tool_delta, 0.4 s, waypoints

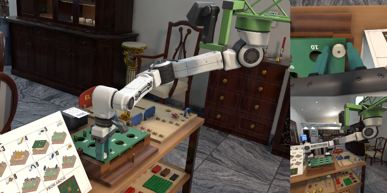R -108 618 1029, 0 100 0, -39 0 -92, 37. Base. Camera 720, 3 35 94, 100 -8 0

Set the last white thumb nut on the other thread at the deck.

R493467456500500501500 B500500500
